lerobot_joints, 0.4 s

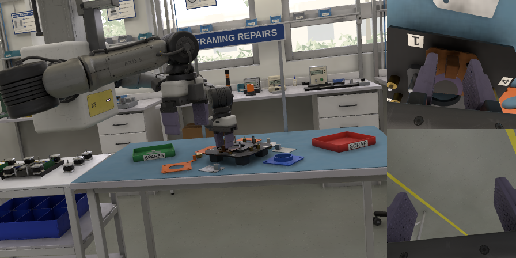R joints 89 70 -81 108 93 -98 66, 470 -400 258, 0 0 -100, 47 88 0, 94. L joints 69 40 -84 109 72 -88 127, 473 163 78, 0 0 -100, -85 52 0, 33. Torso joints 372. Base. Camera 677 -1312 412, -21 96 -18, 98 19 -12
{"right_j1.pos": 89.3, "right_j2.pos": 69.9, "right_j3.pos": -80.8, "right_j4.pos": 108.0, "right_j5.pos": 92.5, "right_j6.pos": -98.0, "right_j7.pos": 66.4, "right_grip.pos": 100, "left_j1.pos": 68.7, "left_j2.pos": 40.5, "left_j3.pos": -83.7, "left_j4.pos": 109.3, "left_j5.pos": 72.4, "left_j6.pos": -87.9, "left_j7.pos": 126.7, "left_grip.pos": 36, "t1.pos": 371.6, "forward.pos": 0.0, "left.pos": 0.0, "turn_left.pos": 0.0}

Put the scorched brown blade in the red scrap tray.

{"right_j1.pos": 89.3, "right_j2.pos": 69.9, "right_j3.pos": -80.8, "right_j4.pos": 108.0, "right_j5.pos": 92.5, "right_j6.pos": -98.0, "right_j7.pos": 66.4, "right_grip.pos": 100, "left_j1.pos": 68.1, "left_j2.pos": 40.4, "left_j3.pos": -83.9, "left_j4.pos": 108.9, "left_j5.pos": 71.8, "left_j6.pos": -87.4, "left_j7.pos": 126.6, "left_grip.pos": 0, "t1.pos": 371.5, "forward.pos": 0.2, "left.pos": -0.1, "turn_left.pos": 0.0}
